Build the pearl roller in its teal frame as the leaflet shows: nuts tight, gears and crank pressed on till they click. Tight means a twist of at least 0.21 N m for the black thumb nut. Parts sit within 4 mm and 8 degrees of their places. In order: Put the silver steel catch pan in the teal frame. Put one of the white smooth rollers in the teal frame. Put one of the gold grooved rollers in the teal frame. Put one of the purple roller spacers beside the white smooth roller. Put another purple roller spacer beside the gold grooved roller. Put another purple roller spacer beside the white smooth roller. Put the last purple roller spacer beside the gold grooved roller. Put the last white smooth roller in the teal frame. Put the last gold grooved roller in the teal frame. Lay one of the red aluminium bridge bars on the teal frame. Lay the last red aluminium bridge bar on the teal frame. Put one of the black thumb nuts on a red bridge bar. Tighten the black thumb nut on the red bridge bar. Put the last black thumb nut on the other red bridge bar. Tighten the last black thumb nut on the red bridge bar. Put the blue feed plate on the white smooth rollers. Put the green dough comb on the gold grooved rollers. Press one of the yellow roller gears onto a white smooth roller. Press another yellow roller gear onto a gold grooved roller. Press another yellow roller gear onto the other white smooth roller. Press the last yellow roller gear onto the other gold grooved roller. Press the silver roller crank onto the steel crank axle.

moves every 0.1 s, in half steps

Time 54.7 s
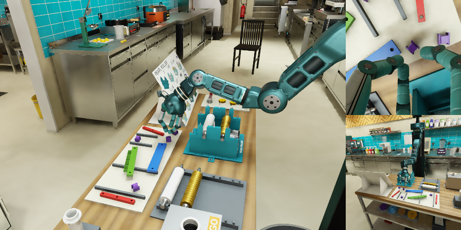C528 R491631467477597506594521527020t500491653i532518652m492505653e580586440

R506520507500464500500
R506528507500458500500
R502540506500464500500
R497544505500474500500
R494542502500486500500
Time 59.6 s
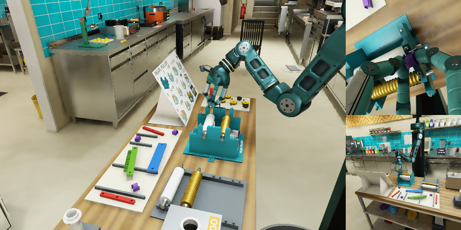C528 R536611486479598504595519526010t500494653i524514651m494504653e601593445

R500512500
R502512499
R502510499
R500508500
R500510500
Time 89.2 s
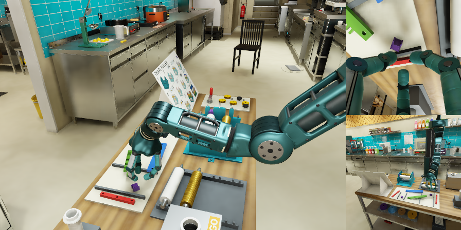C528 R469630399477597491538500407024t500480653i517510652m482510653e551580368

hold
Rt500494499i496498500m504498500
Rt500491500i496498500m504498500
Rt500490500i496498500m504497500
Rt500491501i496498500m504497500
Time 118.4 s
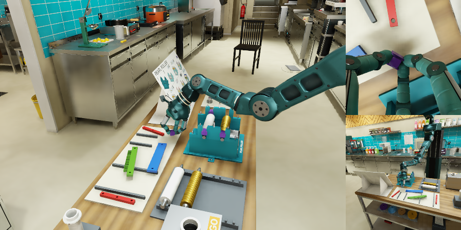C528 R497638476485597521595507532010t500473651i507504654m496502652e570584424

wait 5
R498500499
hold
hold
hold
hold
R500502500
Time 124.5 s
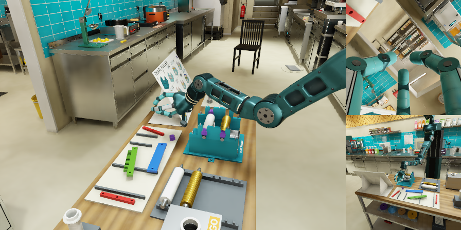C528 R478614483408531523463410475023t500480652i517510652m483510653e572588420

R507512472550440466500
R511516473547440463500
R516518474547440463500
R520520475547440461500
R526522477545440459500
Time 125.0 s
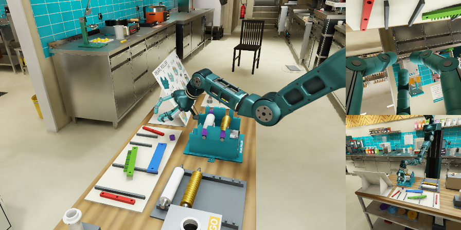C528 R483620476419558494467446423023t500480652i517510652m483510653e571587421

R529524480544440458500
R532526482542440457500
R536526488541440456500
R539526493541440456500
R537524496535446459500
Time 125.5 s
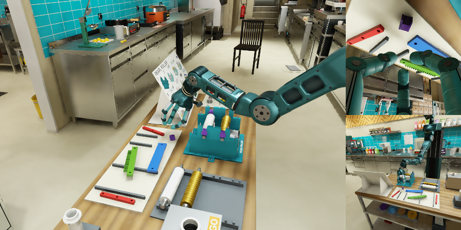C528 R493627472455588486503486401023t500480652i517510652m483510653e569586420

R531520499532452464500
R523514500527460470500
R514508498520470478500
R507504498510484488500
hold
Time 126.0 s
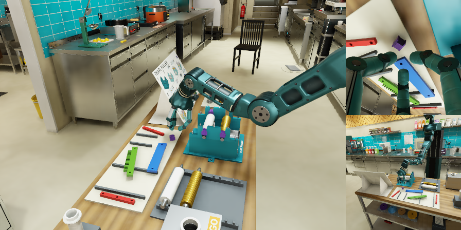C528 R498630472477597493528500404023t500480652i517510652m483510653e567586419

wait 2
Rt500493500i496498501m504498501
hold
Rt500492500
Rt500491500i496498500m504497500
Rt500491500i495497499m505497499
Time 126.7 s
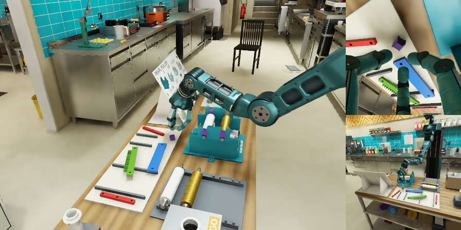C528 R498630472476597493528500404024t500471652i514508654m486508654e567586419

Rt500492500m505497499
Ri495497499m505497499
hold
hold
R497520497500508500500
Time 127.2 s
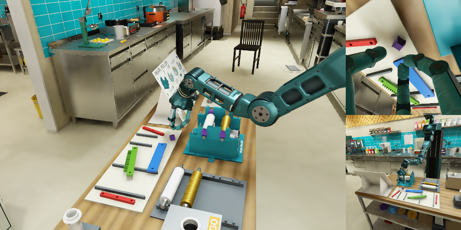C528 R498630472476597493528500404020t500463652i508505653m492504653e567586419

R495538493501516498500
R493552492501516498500
R489550494500510500500
R490544497
R493530499
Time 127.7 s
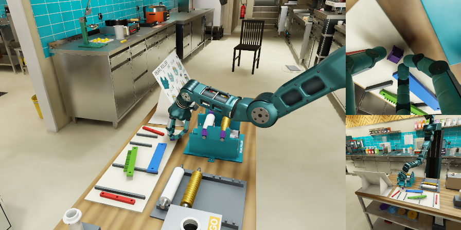C528 R496641471477597495518500402020t500463652i508505653m492504653e566586417

R497516500
hold
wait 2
Rt500502501i497498500m503498500
Rt500504501i496498500m504498500
Rt500505500
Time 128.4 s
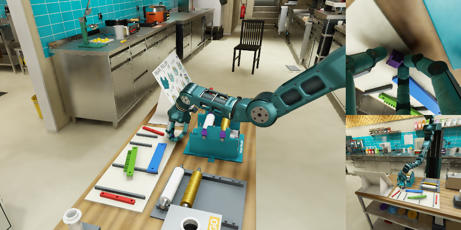C528 R495644471476597496518500402018t500465653i507504653m493504654e565585417

Rt500506500m503498499
Rt500507499
hold
Rt500503499i494497497m506496497
Rt500508497i487492492m514492492
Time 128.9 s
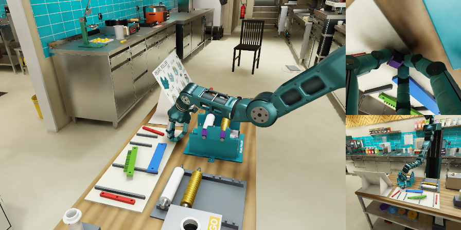C528 R495644471476597496518500402013t500470653i507504654m493504654e565585417

Rt500514495i480488486m520488486
Rt500516494i478487484m522487484
Rm522487484
hold
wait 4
R500476500
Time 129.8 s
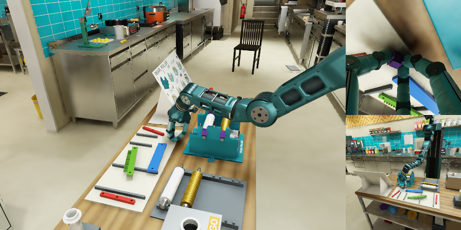C528 R495644471476597496518500402010t500472652i506503653m495503654e565585417

R506452499500504500500
R523432503500510500500
R546424506498514499500
R568418508498518499500
R585420509500520497500
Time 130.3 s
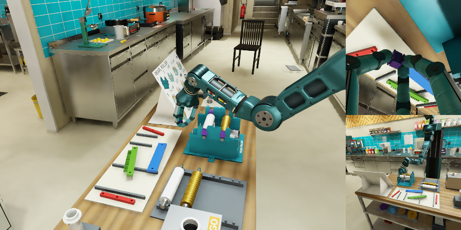C528 R506625472476597498507500400010t500472652i506503653m495503654e569589416

R595422509500522497500
R601426509498522496500
R603434506497520497500
R607438507498520496500
R612448508500522497500
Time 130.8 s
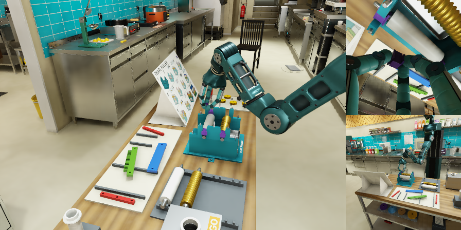C528 R532607474477597503488500401010t500472652i506503653m495503654e578593418

R611460512500522497500
R602488520498520499500
R583514528500518500500
R549532529502514501500
R518538525502508501500
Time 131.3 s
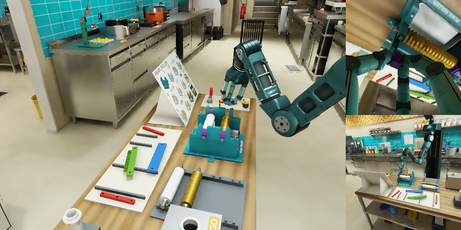C528 R553608480477597507473500404010t500472652i506503653m495503654e588596419

R503526515500504500500
hold
hold
R500500500
hold
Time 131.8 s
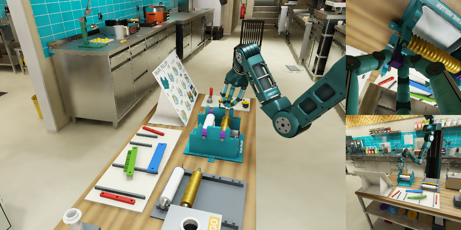C528 R553610481477597507472500404010t500472652i506503653m495503654e589597418

R503502497502500501500
R504504495
R504508498
R502510501
R500512500
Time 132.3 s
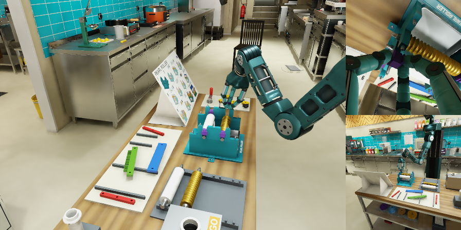C528 R553611481476597508472501404010t500472652i506503653m495503654e590598417

R500512500
R500510500
R500508500
R500510500
R500514500
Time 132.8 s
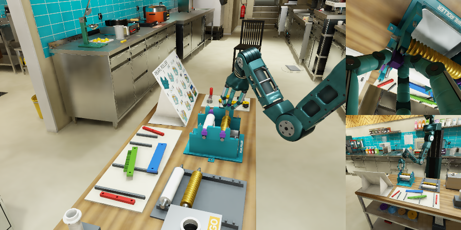C528 R553613481476597508472501404010t500472652i506503653m495503654e590599416

R500500500
hold
hold
hold
hold
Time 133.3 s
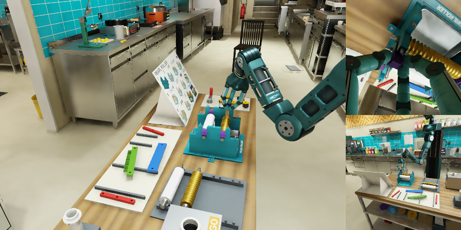C528 R553613481477597508472501404010t500472652i505503653m495503654e590599416

hold
R498502499497496500500
R500504500496492502500
hold
R503500503
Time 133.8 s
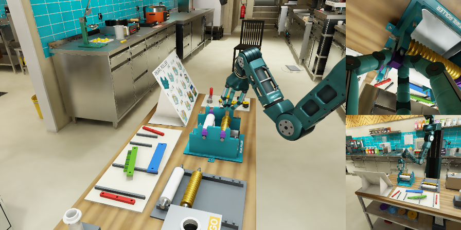C528 R553614481476597505475499403010t500472652i506503653m495503654e591599417

R502498501500498500500
hold
R501500498
R500500497
hold
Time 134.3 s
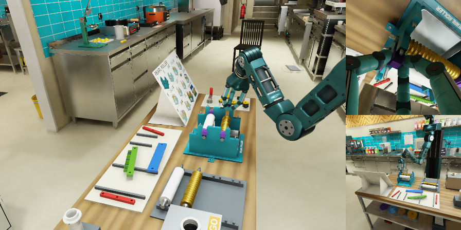C528 R553614480476597505476499403010t500472652i506503653m495503654e591599417

R498500496
hold
hold
R498500499
R499500502
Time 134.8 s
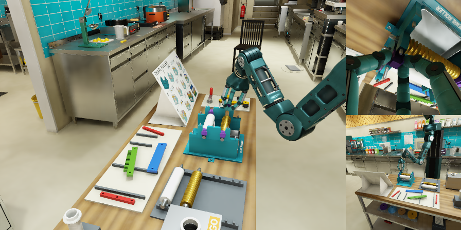C528 R553614480476597505476499403010t500472652i506503653m495503654e591599416

hold
R500500500
hold
hold
hold
R503502500500502500500
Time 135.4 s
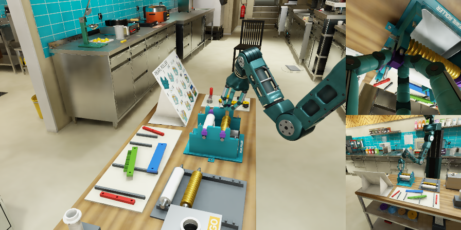C528 R553614480476597505476499403010t500472652i506503653m495503654e591599417

R503506500
R502510501
R502512501498500499500
R501512498
R501512498
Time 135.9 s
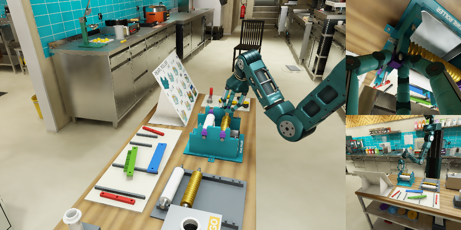C528 R553616480476597505475498403010t500472652i505503653m495503654e591599416

R501512498
R503512500
R503512500
R503512500
R501510498
